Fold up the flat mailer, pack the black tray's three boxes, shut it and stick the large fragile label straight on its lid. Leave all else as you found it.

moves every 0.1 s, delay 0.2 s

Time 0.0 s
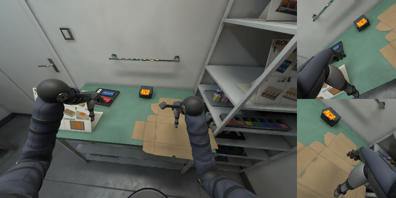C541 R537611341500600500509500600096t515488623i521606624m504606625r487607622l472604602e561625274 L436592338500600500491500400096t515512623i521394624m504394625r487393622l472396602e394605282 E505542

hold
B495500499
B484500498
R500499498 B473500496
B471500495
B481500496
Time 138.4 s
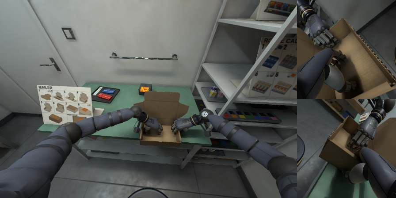C541 R549654340486599501401486506004t516543621i521561625m504563624r488563621l473565609e614596274 L507655341500600500400500507057t516488624i521415625m504416625r488420622l473418609e415596308 E505542

L511450497500499499500t500491498i500507499m500505499
R500501500 L507443491500498499500t499506500i501502500m500504500
L506457487500495499500
R500502501t503520491i499485495m501496499 L507475485501489498500
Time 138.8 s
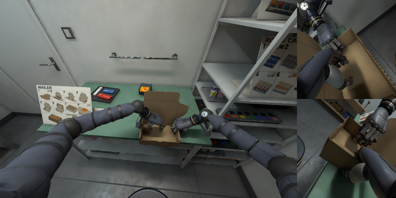C541 R548654340486599501401486506004t516544621i521562625m504563624r488563621l473565609e614596273 L511640340500600500400500505038t516475623i521424625m504421625r488421622l473419609e416592309 E505542

R500502502 L509487484501481497500i500499500
L511492482501474496500
L512495481501469495500
R500502501 L514496481501467494500
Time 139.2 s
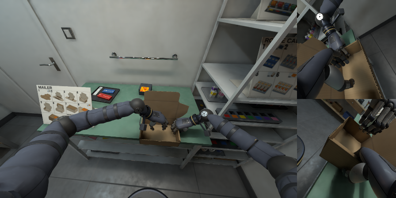C541 R549654341486599501401486505003t516544621i521562626m504563624r488563621l473565609e614596273 L516630332504600502402504479047t514484624i521422625m504422625r488421622l473419609e413590309 E505542

R500502502 L516496483502467494500
L520498485503468495500
R500502502 L529504487504470496500e545530493
R500502502 L537509488505471496500e558529492
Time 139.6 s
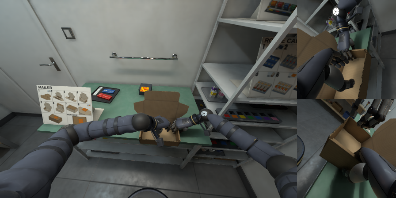C541 R549654341486599501401486505003t517544621i521563626m504563624r488563621l473565609e614596274 L521628326510599508421512440047t514484624i521422625m504422625r488421622l473419609e416598306 E505542

L545514489505471496500e568528487
R500502501 L544515491505474497500
R500502501 L528509494504485499500
L509504498502495500500
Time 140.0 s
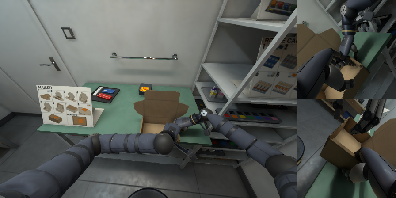C541 R549654342486599501401486505003t517544621i521563626m504563624r488563621l473565609e613596274 L540632321511597520458523412047t514484624i521422625m504422625r488422622l473419609e446613300 E505542

Ri500483494m500495498r500497499
hold
L500500500
hold
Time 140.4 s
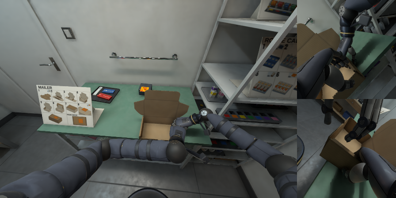C541 R549654342486599501401486506003t517544621i521563626m504563624r488563621l473565609e613596274 L542633320510597522462524411047t514484624i521422625m504422625r488422622l473419609e450614298 E505542

Rt501516493i498486495m500497499 L499503502500501500500
Rt501513494i498488496r500498499 L496508504500502500500
Rt501511496i499489497m500498500 L495511505500503500500
Rt501509496i500490497r500499500 L496512503
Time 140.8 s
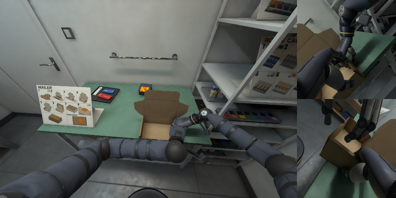C541 R549654342486599501401486506004t517544622i521563626m504563624r488563621l473565609e613596274 L542634321510597522461524411047t514484624i521422625m504422625r488422622l473419609e449614299 E505542

Rt500508497i500491497m500499500 L497513502
L497513501
Rt500507497l500501501 L497515501
Ri499492498 L496520501
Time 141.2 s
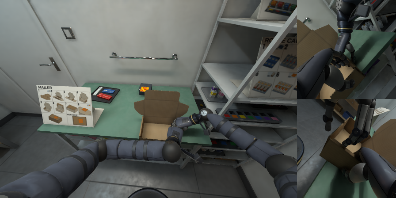C541 R549654342486599501401486506004t516544622i521563626m504564625r488564621l473565609e613596274 L540638322512597523459526412047t514484624i521422625m504422625r488422622l473419609e445615298 E505542

Rt501507498 L496521502
Rl500499500 Li500502501
hold
L498519503i499504501
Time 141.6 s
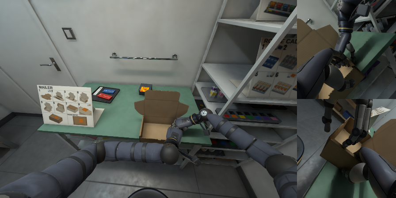C541 R549654342486599501401486506005t516543622i521563626m504564625r488564621l473566609e614597275 L540639322514596525459529413048t514484624i521420624m504422625r488422622l473419609e444616297 E505542

Rl500499500
Li500505502
Ri500492498 Li500503502r500501500l500501500
L498511501t501491500i500510501m500509500r500509500l500509500e503497503
L499498498t501488500i500512500m500512500r500512500l500512500
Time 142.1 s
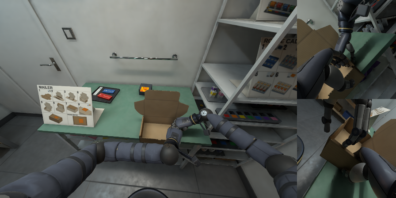C541 R549654342486599501401486506005t516543622i521563626m504564625r488564621l473565609e614597275 L540639322515595526460530414048t514484624i521420625m504422625r488422622l473419609e444616297 E505542

L487489499493496505500i500512499m500512500r500512500l500512500
L466485501491490505500t500492500i500512499m500505500r500506500l500505500
L450487504490486504500t500498500i500506500m500504500r500504500l500504500e477498501
L446495506490485503500t500498500e471499498
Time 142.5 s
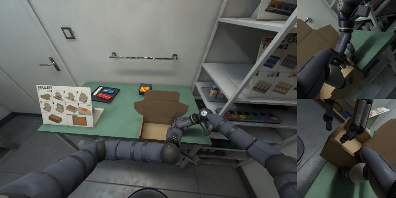C541 R548654341486599501401486506005t517544622i521563626m504564625r488563621l473565609e613596274 L537637320510597522461524411028t515474624i521429626m504433625r488432622l473431609e443615297 E505542

L446503507490485503500t500501500i500502500m499500500e468501493
L447509506491485503500t500496499i500502499m500501499e467502489
L460518504493488502500t500498500i500502500m500501500e472503487
L480527502497494501500t500496500i500503500
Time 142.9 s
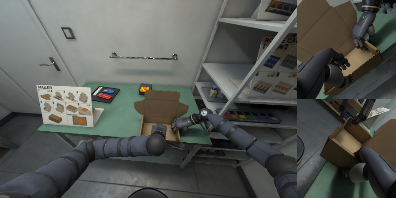C541 R549654342486599501401486506005t517543622i521563626m504564625r488563621l473565609e613596274 L512635322502600507483508402021t515472624i521435625m504436625r488436622l473434609e428615294 E505542

L493524502499498501500t500493498i500505499m500502500
L499512500t500501500i499500500m500499500
Li500499500m500499500
hold
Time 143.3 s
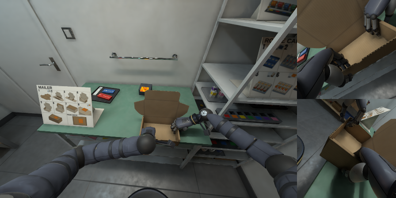C541 R549654342486599501401486506005t517543622i521563626m504564625r488563621l473565609e613596274 L504644323501600503491503400015t515467624i521438625m504437625r488436622l473434609e423617291 E505542

hold
R501501505500502500500 L500500509500502500500m500501500
R502501512500506500500 L500500523500505500500
R503502517500508500500 L499500532500507500500
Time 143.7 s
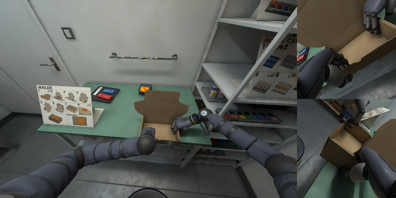C541 R549654342486599501401486506005t517543622i521563626m504564625r488563621l473565609e613596274 L504644323500600503490503401018t515470624i521437625m504436625r488436622l473434609e423617291 E505542

R502502519500508500500 L499500534500507500500
R503501519500509500500 L499500533500508500500e493487512
R503501518500509500500 L499500532500509499500e492486512
R502501519500509500500 L499500533500509499500e494487511
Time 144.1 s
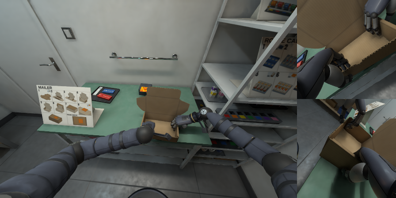C541 R550654348486599502402486515005t517543622i521563626m504564625r488564621l473565609e612597276 L504644334500600503482503402018t515470624i521437625m504437625r488436622l473434609e421613294 E505542

R502502519500508500500 L499500533500508500500e497488510
R502502519500508500500 L499500533501508500500e499489510
R501501518501509500500 L500500533501508499500e500489510
R501501518501509499500 L500500533500508499500
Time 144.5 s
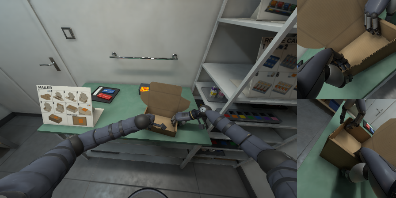C541 R551654357486599503405486529005t517543622i521563626m504564625r488564621l473565609e609597280 L503644350500600502468502405018t515470624i521437625m504437625r488436622l473434609e419606300 E505542

R501502519500508500500 L500499533500509500500
R500502514500506500500 L500500524500506500500
R500501507 L500500511
hold
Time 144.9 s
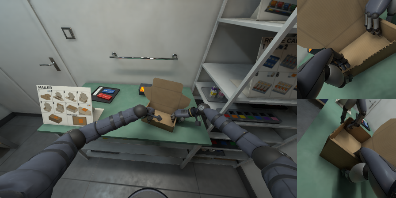C541 R551654364487599505409486540005t517543622i521563626m504564625r488563621l473565609e606597282 L503644364501600502456502410018t515470624i521437625m504437625r488436622l473434609e420602305 E505542

L501499500501500500500
hold
hold
Re495510496
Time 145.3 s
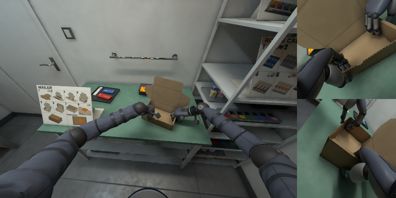C541 R551654365487599506410486541005t517543622i521563626m504564625r488563621l473565609e606597283 L504644366501600503455503411018t515470624i521437625m504437625r488436622l473434609e420602305 E505542

Re490518494
Re488519493
Re486518494
Re485518494
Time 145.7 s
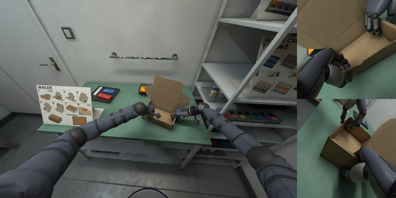C541 R551654365487599506410486541005t517543622i521563626m504564625r488563621l473565609e602602281 L504644366501600503455503411018t515470624i521437625m504437625r488436622l473434609e420602305 E505542

Re484517495
Re482517496
Re483514496
hold
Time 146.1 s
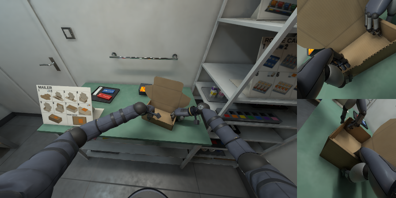C541 R551654365487599506410486541005t517543622i521563626m504564625r488563621l473565609e597608279 L504644366501600503456503410018t515470624i521437625m504437625r488436622l473434609e420602305 E505542

hold
hold
Rt500505498i500495499l500499500
Rt500501500i500499500m500499500r500499500l500499500
Rt500499500i500501500m500501500r500501500l500501500
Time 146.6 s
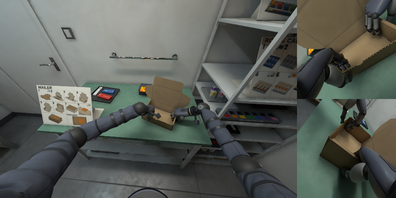C541 R551654365487599506410486541006t516542623i521564627m504564625r488564621l473565609e593611278 L504644366501600503456503410018t515470624i521437625m504437625r488436622l473434609e420602305 E505542

Rt500497500i500503500m500503500r500503500l500503500
Rt500496500i500504500m500504500r500504500l500504500
R500501500t500490500i500506499m500507500r500507500l500507500
Rt499481502i500511499m500513501r500511500l500512500
Rt499482501i500509499m500509500l500511500
R500499500t499487501i500505500m500504500r500504500l500506500
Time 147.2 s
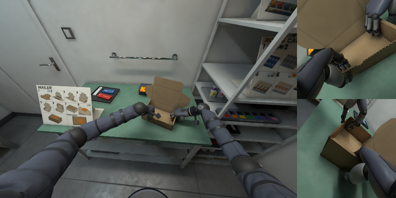C541 R551655365487599505410486541018t516536623i521568626m504570625r488569621l473570610e593611278 L504644366501600503456503410018t515470624i521437625m504437625r488436622l473434609e420602305 E505542

Rt499492500m500499500l500501500
Rt500494500
Rt500495501
R500494499t500495501 L499498498
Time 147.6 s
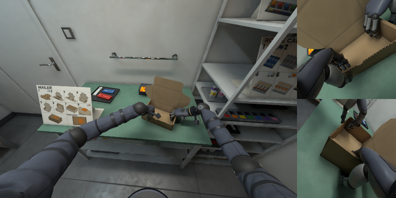C541 R551655365487599506410486541040t515521624i521576626m504576625r488575621l473579610e593611278 L504644366501600503456503410018t515470624i521437625m504437625r488436622l473434609e420602305 E505542

R500479498 L498491495
R499465498t500501500 L497484494
R499459498 L498479496
R498460496500501500500t500503500 L499479498
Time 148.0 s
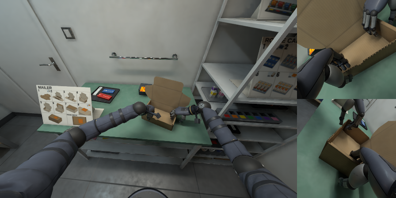C541 R551646365487599506410486541044t515516625i521575626m504575625r488575621l473578610e595610278 L503641364501600503456503410018t515470624i521437625m504437625r488436622l473434609e419601305 E505542

R497465493499503500500 L499480499
R496472489499509500500 L498484498
R494478481500518500500 L496489494
R492482474500526500500 L493493490501499499500
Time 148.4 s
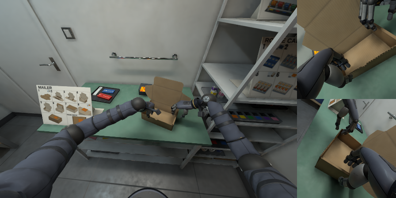C541 R550631361488599506413487547042t515519625i521575626m504575625r488575621l473578610e599607277 L502632363501600503456503410018t515470624i521437625m504437625r488436622l473434609e418598306 E505542

R490484471500531500500e507514471 L490494486502499499500
R492485472500533501500e500515475 L487495484502498499500
R496487477500533501500 L486495483502498499500
R504489481500531500500 L485496482502498499500
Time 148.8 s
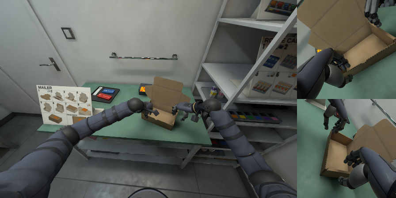C541 R547625352492599511436486576042t515519625i521575626m504575625r488575621l473578610e603611268 L499630359502600505457505410018t515470624i521437625m504437625r488436622l473434609e414598305 E505542

R518491484500528500500 L483496480503498499500e479499488
R530493484501525500500 L482497477503497499500e477499486
R539494482501524500500 L481497475503497499500
R547495479501524499500 L479497473503497499500
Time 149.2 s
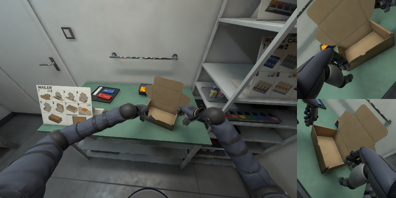C541 R554620343497599515479485597042t515519625i521575626m504575625r488575621l473578610e603617258 L491628349504599510461511409018t515470624i521437625m504437625r488436622l473434609e404599298 E505542

R553495477500525499500 L478497472504497499500
R558495476501525499500 L477497470504497498500
R564496474501524499500 L475498469504496498500
R569498473501523499500 L475501471504496499500
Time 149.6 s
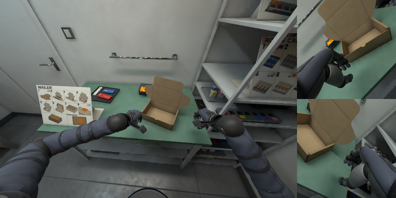C541 R572617335502598517511483598042t515519625i521575626m504575625r488575621l473578610e608616248 L483626339505599515465516408018t515470624i521437625m504437625r488436622l473434609e396599291 E505542

R573498473501523499500e509492456 L476507477504496499500
R564499477501520499500e503496465 L481510486503497499500
R535500488500512499500e501498482 L490506494502498499500
R511501498 L497502499
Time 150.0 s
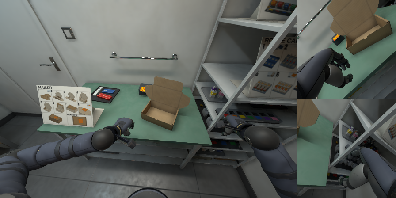C541 R605616322509598519546479586042t515519625i521575626m504575625r488575621l473578610e614612226 L472628328507597522471523407018t515470624i521437625m504437625r488436622l473434609e382596276 E505542

hold
hold
R500500499
hold
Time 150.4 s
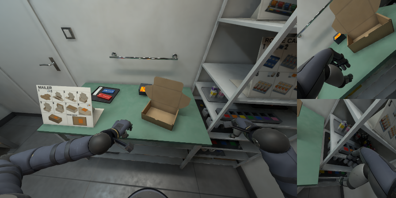C541 R608616321510598518549479585041t515519625i521575626m504575625r488575621l473578610e614612224 L471629327507597523472524407018t515470624i521437625m504437625r488436622l473434609e381596275 E505542

B500500503
B500500510
B500500520
B500500529
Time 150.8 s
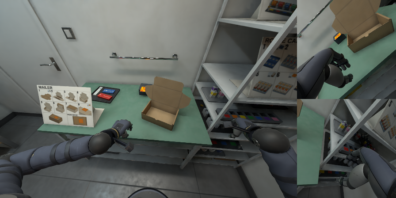C541 R608616321511598517549480585041t515519625i521575626m504575625r488575621l473578610e614612225 L471629327507597523472524407018t515470624i521437625m504437625r488436622l473434609e381596275 E505542

R499500501 L499500500 B500500536
R499500501 L499500500 B500500544
L499500500 B500500551
R499500500 B500500558
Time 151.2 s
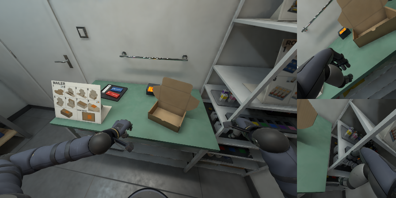C541 R608616322511598517549480585041t515519625i521575626m504575625r488575621l473578610e614612225 L471629327507597523472524407018t515470624i521437625m504437625r488436622l473434609e381596275 E505542

B500500564
B500500569
R499500500500499500500 B500500573
B500500577
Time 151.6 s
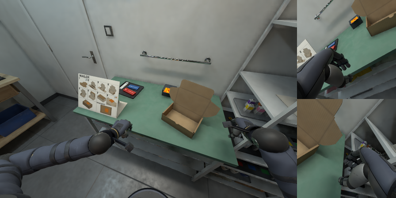C541 R607616322511598517549480585041t515519625i521575626m504575625r488575621l473578610e614612222 L471629327507597523472524407018t515470624i521437625m504437625r488436622l473434609e383596278 E505542

L499500499 B500500580
R500499500 B500500582
B500500583
B500500582
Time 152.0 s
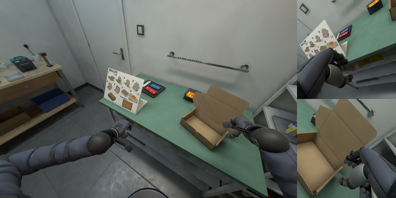C541 R607616322510598517548480585041t515519625i521575626m504575625r488575621l473578610e614612221 L470629327507597523472524407018t515470624i521437625m504437625r488436622l473434609e383596278 E505542

B500500581
B500500580
B500500577
B500500573
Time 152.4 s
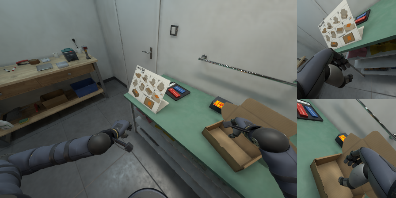C541 R607616322510598517548480585041t515519625i521575626m504575625r488575621l473578610e614612225 L470629327507597523472524407018t515470624i521437625m504437625r488436622l473434609e381596274 E505542

B500500568
B500500563
L501500500 B500500556
B500500549
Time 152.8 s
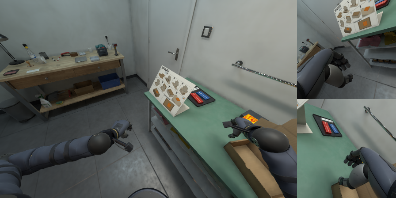C541 R607616322510598517548480585041t515519625i521575626m504575625r488575621l473578610e614612225 L470629327507597523472524407018t515470624i521437625m504437625r488436622l473434609e381596274 E505542

B500500542
R501500499 B500500535
B500500526
L501499500 B500500517
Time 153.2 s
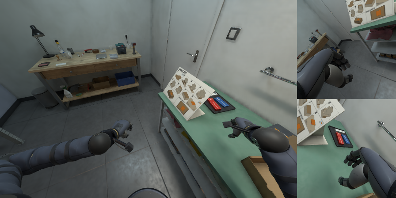C541 R608616322510598517548480585041t515519625i521575626m504575625r488575621l473578610e614612225 L471629327507597523472524407018t515470624i521437625m504437625r488436622l473434609e381596275 E505542

R501500499 B500500509
B504500501
B512500495
R500500501500501500500 B523500490
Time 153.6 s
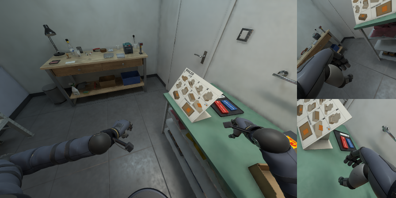C541 R608616322511598518548480585041t515519625i521575626m504575625r488575621l473578610e614612225 L471629328507597523472524407018t515470624i521437625m504437625r488436622l473434609e381596275 E505542

B535500486
L501502504 B546499482
R501502503 B554499478
B559499476
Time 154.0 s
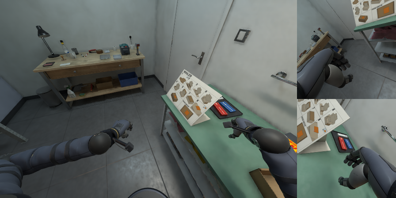C541 R608616322511598518549479585041t515519625i521575626m504575625r488575621l473578610e614612225 L471629328507597523472524407018t515470624i521437625m504437625r488436622l473434609e382596276 E505542

B563498475
B566498474
B566498476
B562499477
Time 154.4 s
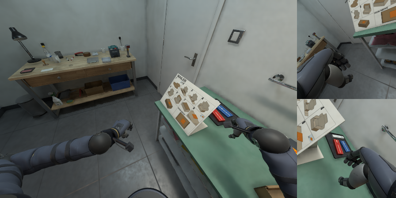C541 R608616321511598518549479585041t515519625i521575626m504575625r488575621l473578610e614612223 L471629328507597523472524407018t515470624i521437625m504437625r488436622l473434609e381596270 E505542

B557499478
B551499480
B542499483
R500499499 B531499488
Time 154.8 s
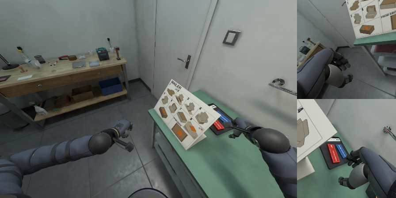C541 R608616321511598517549480585041t515519625i521575626m504575625r488575621l473578610e614612222 L471629327507597523472524407018t515470624i521437625m504437625r488436622l473434609e381596271 E505542

B519500493
B508500497
B501500489
B499500471
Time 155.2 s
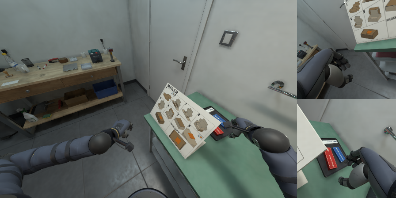C542 R608616321511598517549480585041t515519625i521575626m504575625r488575621l473578610e614612223 L471629327507597523472524407018t515470624i521437625m504437625r488436622l473434609e381596274 E505542

R501500499 B500500455
B500500449
R502501500 B500500454
L500500500 B500500468
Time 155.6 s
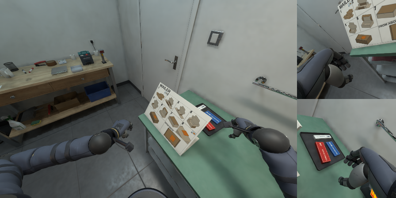C541 R608616321511598517549480585041t515519625i521575626m504575625r488575621l473578610e614612224 L471629327507597523472524407018t515470624i521437625m504437625r488436622l473434609e381596275 E505542

R498499499
R497499501 L498500499
R498500502
R500500501
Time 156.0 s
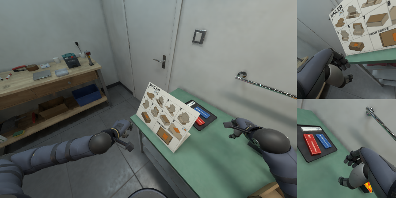C541 R608616321511598518549480585041t515519625i521575626m504575625r488575621l473578610e614612225 L471629328507597523472524407018t515470624i521437625m504437625r488436622l473434609e381596275 E505542

hold
hold
hold
hold
